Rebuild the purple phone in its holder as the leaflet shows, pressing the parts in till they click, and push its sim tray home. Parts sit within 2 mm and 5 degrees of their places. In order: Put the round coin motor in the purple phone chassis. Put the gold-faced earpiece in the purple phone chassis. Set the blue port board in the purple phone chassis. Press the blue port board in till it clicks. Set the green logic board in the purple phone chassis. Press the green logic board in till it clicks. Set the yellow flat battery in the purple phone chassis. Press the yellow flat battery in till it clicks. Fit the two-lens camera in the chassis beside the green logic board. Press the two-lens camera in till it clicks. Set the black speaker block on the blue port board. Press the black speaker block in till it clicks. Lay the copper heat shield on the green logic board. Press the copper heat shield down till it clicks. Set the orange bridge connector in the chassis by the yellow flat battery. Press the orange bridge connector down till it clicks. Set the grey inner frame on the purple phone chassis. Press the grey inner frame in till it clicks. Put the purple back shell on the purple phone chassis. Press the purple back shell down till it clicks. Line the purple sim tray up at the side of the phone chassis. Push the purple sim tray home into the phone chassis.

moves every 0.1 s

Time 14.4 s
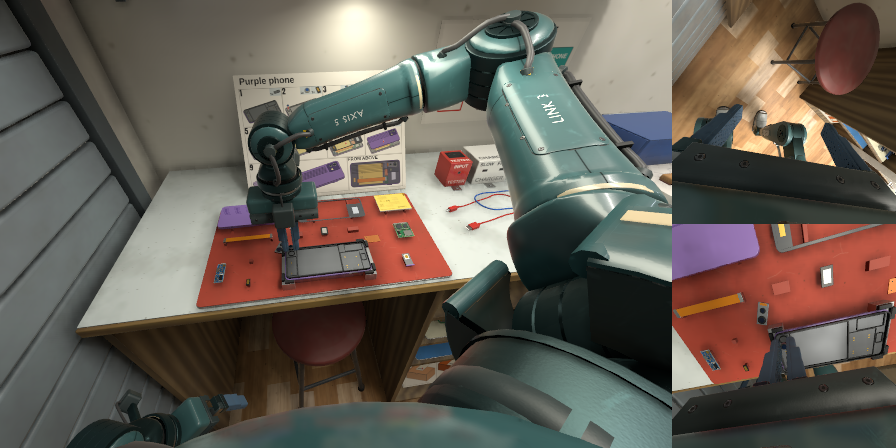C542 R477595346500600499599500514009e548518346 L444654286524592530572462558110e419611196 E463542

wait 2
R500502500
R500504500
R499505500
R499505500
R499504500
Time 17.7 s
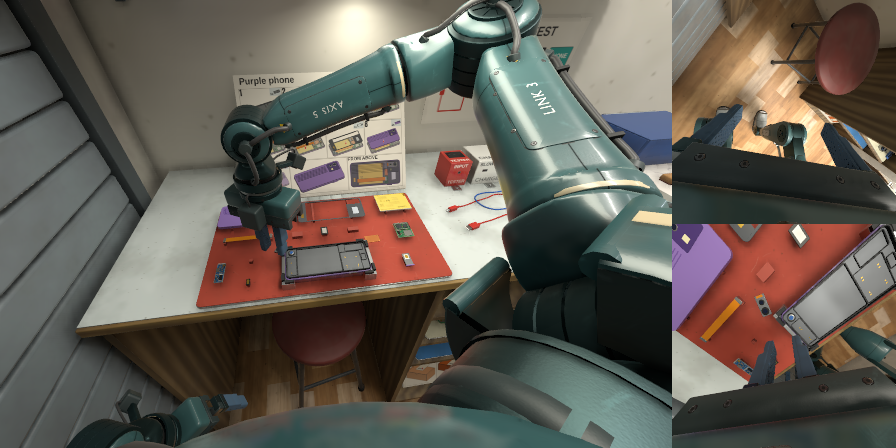C542 R469592341500600500591500458024e540513345 L444654286524592530572462558110e419611196 E463542

R485500489500535500500
R486500489500534500500
R485500489500534500500e483491495
R485500489500534500500e482491494
R485502488500534500500e482493494
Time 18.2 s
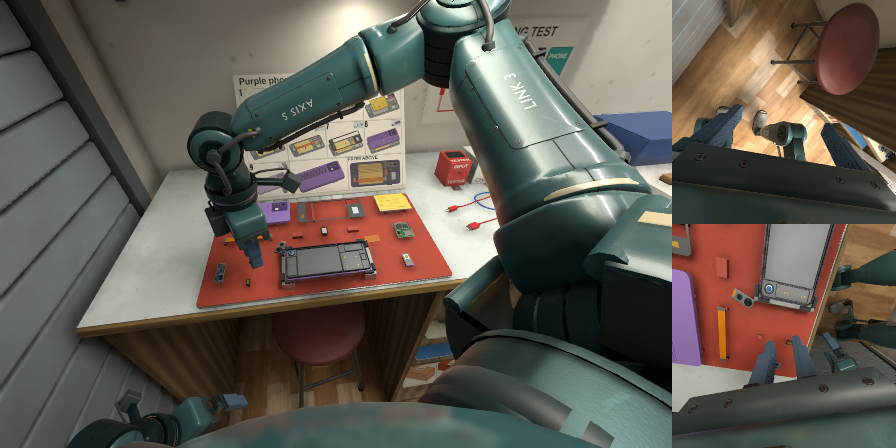C542 R461592335500600499548499412024e530510343 L444654286524592530572462558110e419611196 E463542

R486505489500533500500e483496495
R490509493500524501500e487499497
R495512496500513501500
R498508498500505500500
R499503499
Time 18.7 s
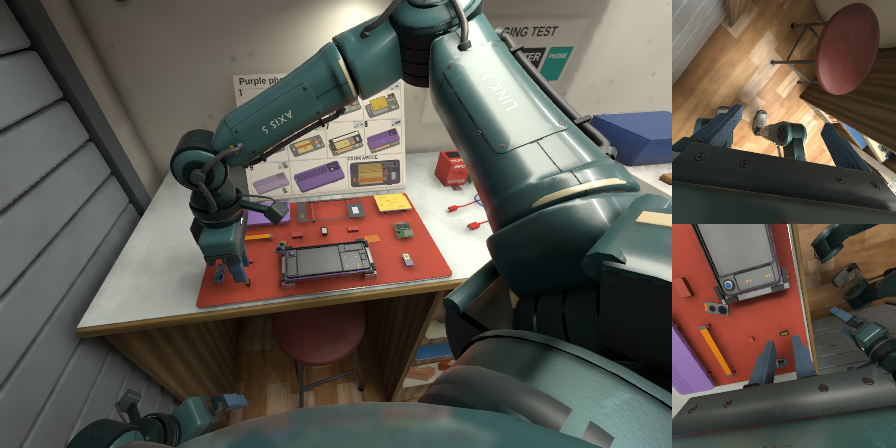C542 R457596331500600499513499401024e524509342 L444654286524592530572462558110e419611196 E463542

hold
hold
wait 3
R501504500
R501508499
R501512499500499500500
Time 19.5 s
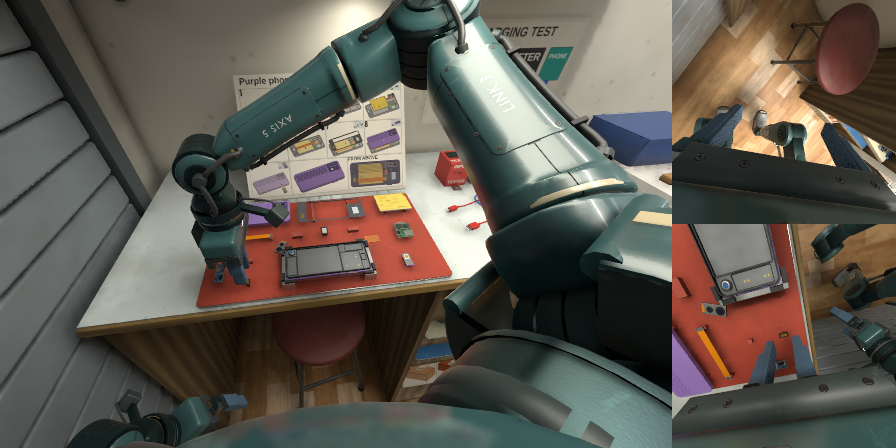C542 R457597331499600499513499401024e524510342 L444654286524592530572462558110e419611196 E463542

R501514499
R501512500500499500500
R500509500
hold
hold
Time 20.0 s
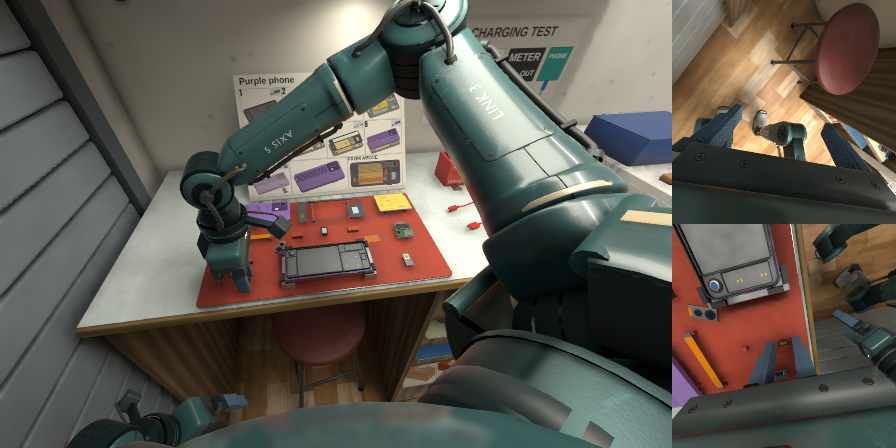C542 R457603331500600499514499401024e522513343 L444654286524592530572462558110e419611196 E463542

R500500500
R500500500499500500497
hold
R500500500500500500500
hold
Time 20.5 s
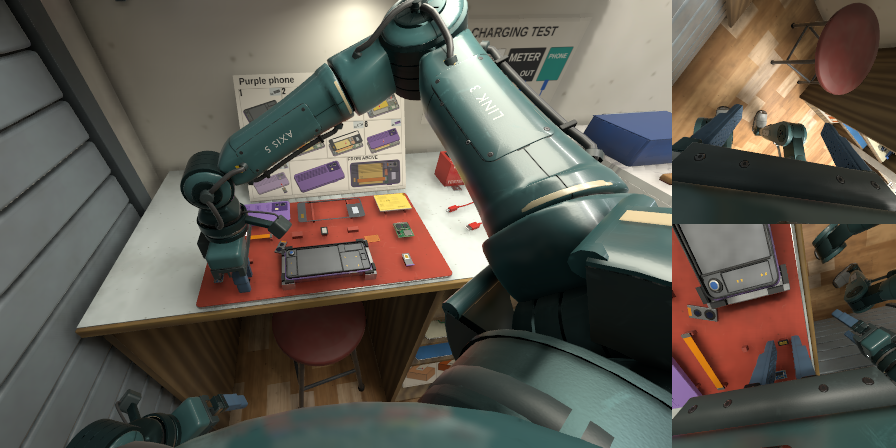C542 R457603331499600499514499401021e522513343 L444654286524592530572462558110e419611196 E463542

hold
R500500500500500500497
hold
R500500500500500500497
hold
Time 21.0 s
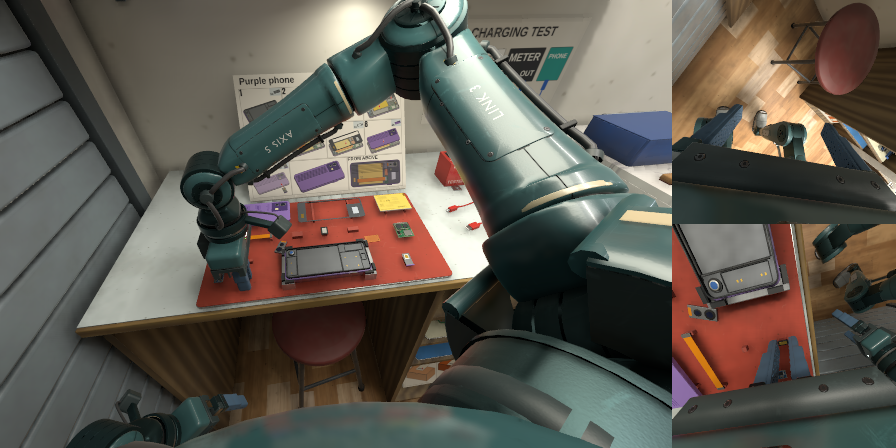C542 R457603331499600499514499401014e522513343 L444654286524592530572462558110e419611196 E463542

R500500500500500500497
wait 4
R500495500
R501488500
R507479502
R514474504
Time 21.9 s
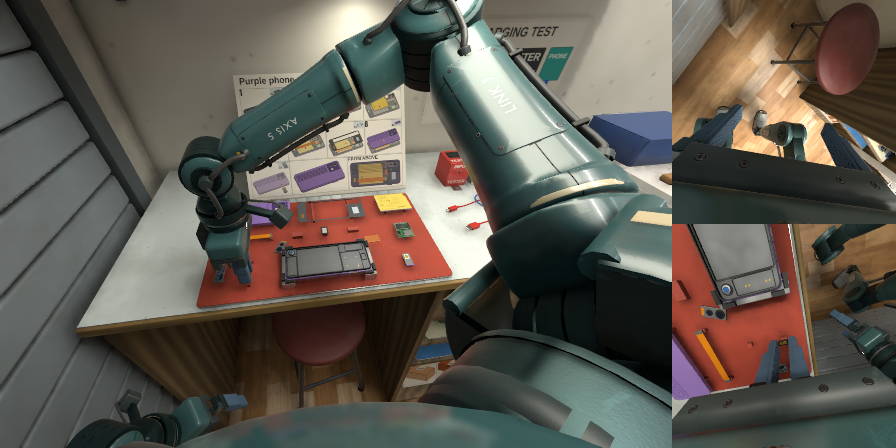C542 R459596331499600499514499401014e525511343 L444654286524592530572462558110e419611196 E463542

R528481507
R541492509
R548498512e551507505
R548500512e555517505
R548500512e555520501
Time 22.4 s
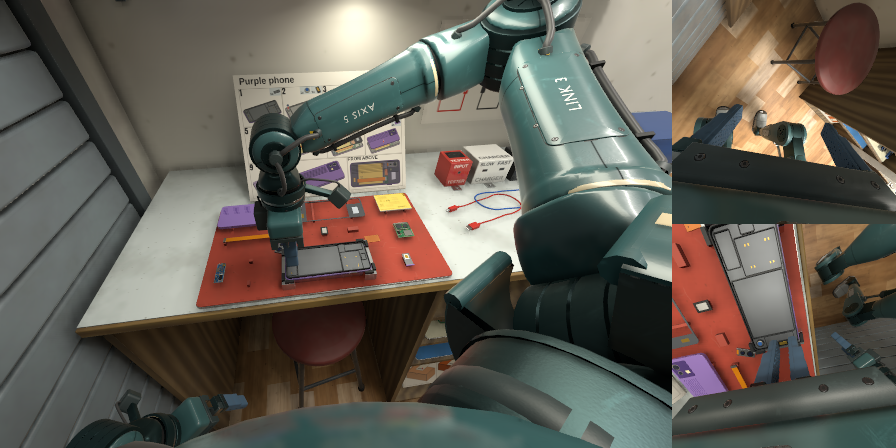C542 R482593337499600499514499401014e549512344 L444654286524592530572462558110e419611196 E463542

R549500511e556522496
R549500511e556524491
R548501511501501499500e553524487
R544501511e548525484
R537503509e538524484
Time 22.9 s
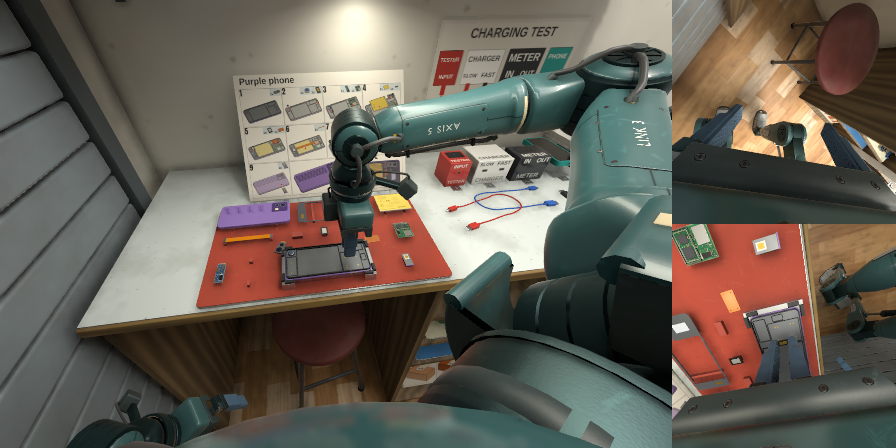C542 R506593342499600500514500401014e578524339 L444654286524592530572462558110e419611196 E463542

R523507506
R510509503
R503507501
hold
hold
hold
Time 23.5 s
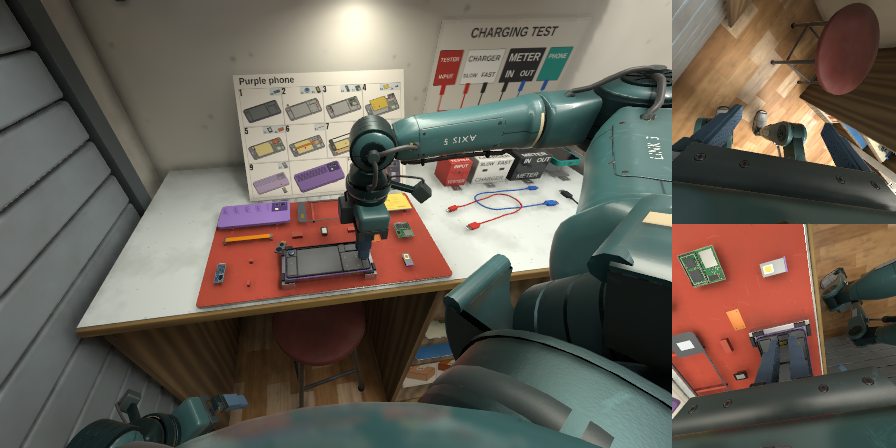C542 R511596343500600500514500401014e585529336 L444654286524592530572462558110e419611196 E463542

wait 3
R500501500
R500503500
R500505500
R499506500
R499505500
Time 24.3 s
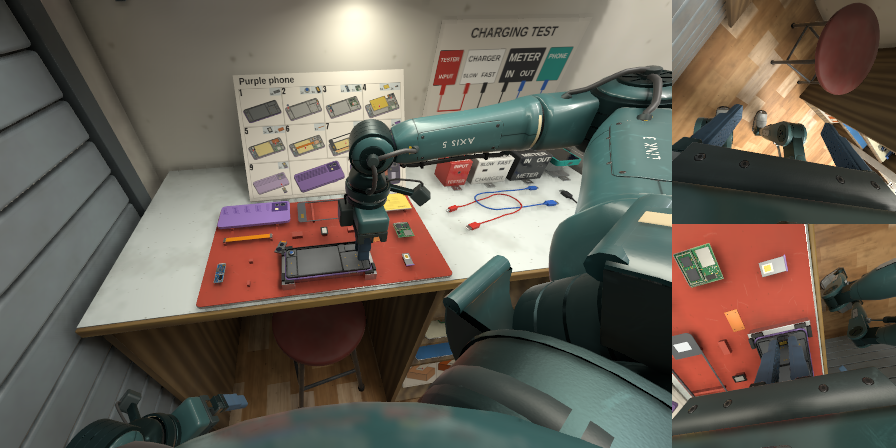C542 R511598343500600500514500401014e584529336 L444654286524592530572462558110e419611196 E463542

R500503500
R500502500
R500502500
R500502500
hold
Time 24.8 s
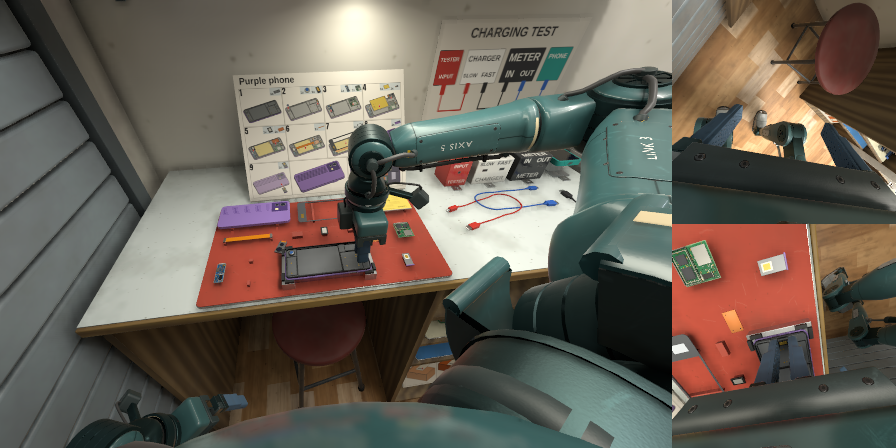C542 R510599343500600500514500401014e584530336 L444654286524592530572462558110e419611196 E463542

R500500500
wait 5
R500500500500500500507
hold
R500500500
R500501500499500500500
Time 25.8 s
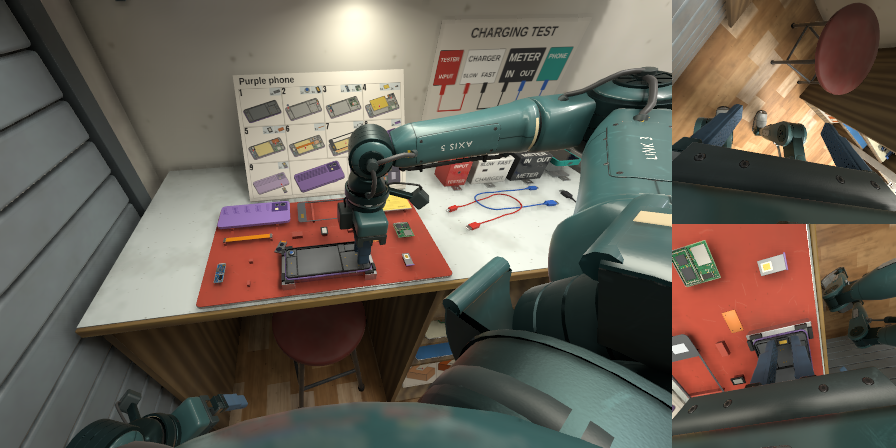C542 R510599343500600500514500401021e584530336 L444654286524592530572462558110e419611196 E463542

hold
hold
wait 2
R500494500
R497487500
R483483498
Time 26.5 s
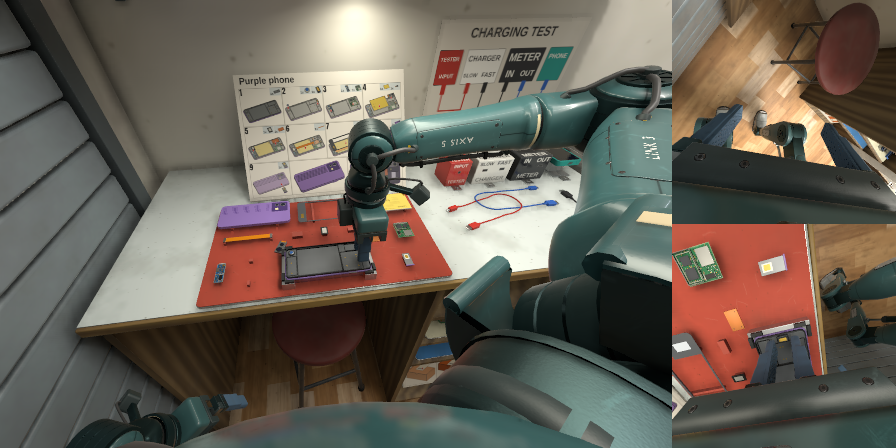C542 R510596343499600499514499401021e584529336 L444654286524592530572462558110e419611196 E463542

R467484496500500500533
R454490496
R447497495
R445500494e442484515
R444500494
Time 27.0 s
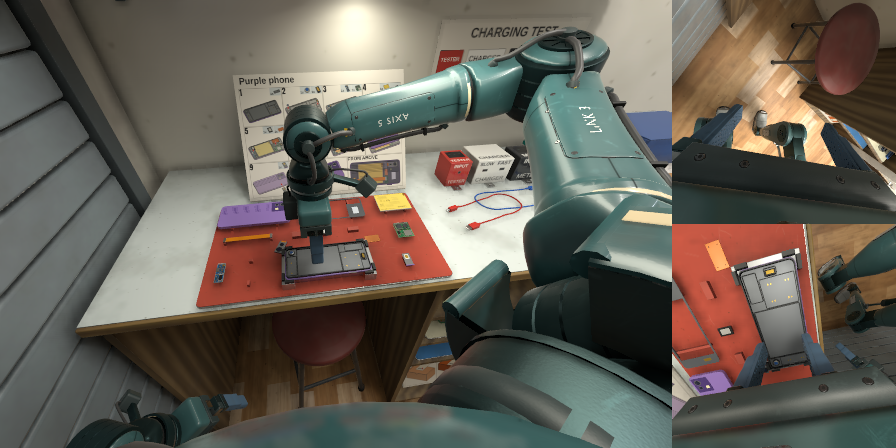C542 R486592341500600499514499401053e559520345 L444654286524592530572462558110e419611196 E463542

R445500494501500501500
R445500494
R445500494
R445500495
R448502495
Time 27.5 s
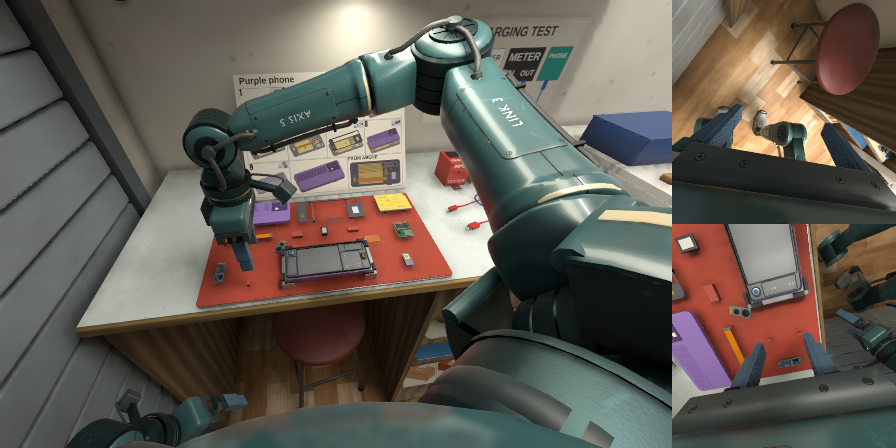C542 R460592338500600499514499401054e529519346 L444654286524592530572462558110e419611196 E463542

R455504496e456503490
R472509498
R487512500
R497509501
hold
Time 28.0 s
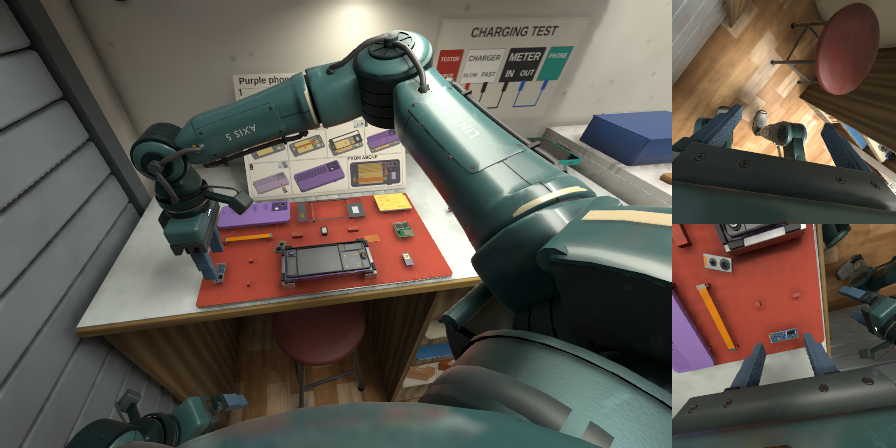C542 R443596337500600500514500401054e515522343 L444654286524592530572462558110e419611196 E463542

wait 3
R500500500
hold
hold
R500504500
R500508500
R501512500
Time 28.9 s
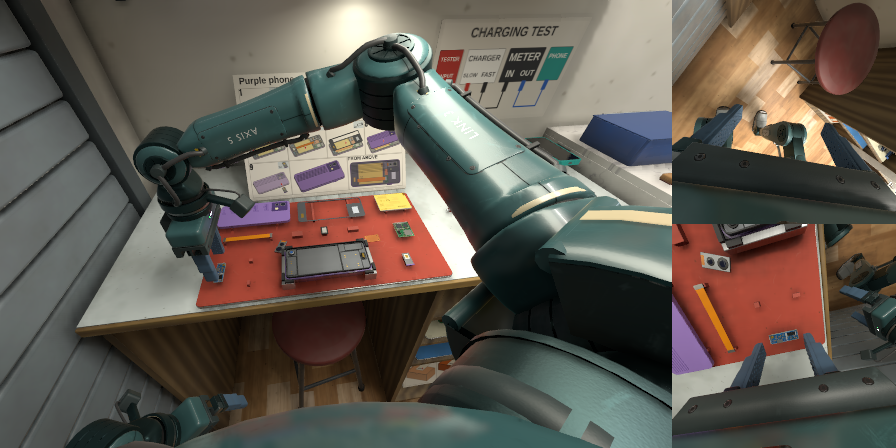C542 R443597337499600500514500401054e515523344 L444654286524592530572462558110e419611196 E463542

R501514500
R500512500
R500508500
R500505500
hold
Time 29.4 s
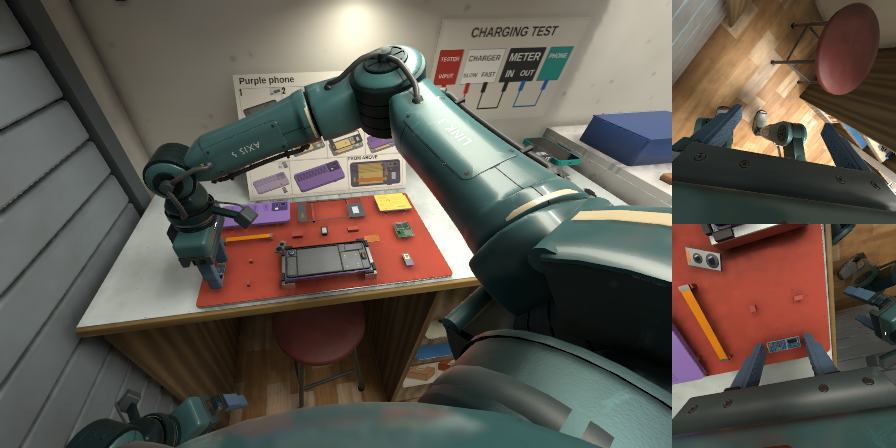C542 R443603337499600500514500401054e515525344 L444654286524592530572462558110e419611196 E463542

hold
R500500500500500500497
hold
R500500500500500500497
hold
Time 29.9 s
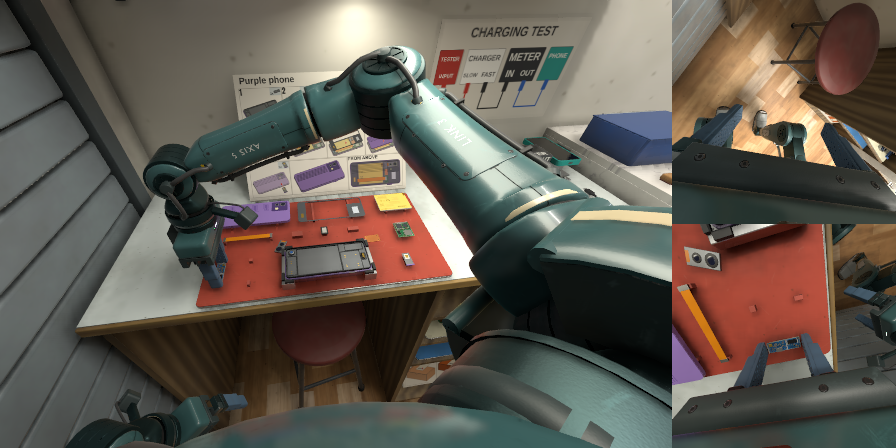C542 R443603337499600500514500401048e515526344 L444654286524592530572462558110e419611196 E463542

R500499500500500500497
hold
R500500500500500500497
hold
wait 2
R500495500
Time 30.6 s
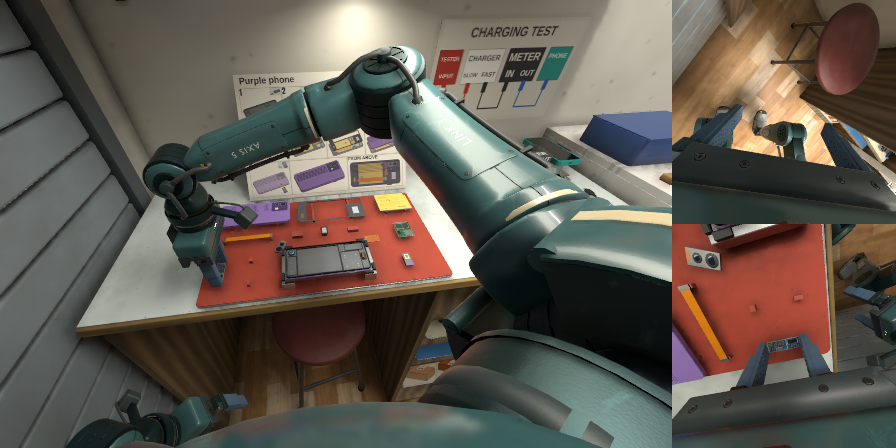C542 R443602337499600500514500401044e515525344 L444654286524592530572462558110e419611196 E463542

R501488500
R506478500
R515474501
R529480502500499500500
R542492502
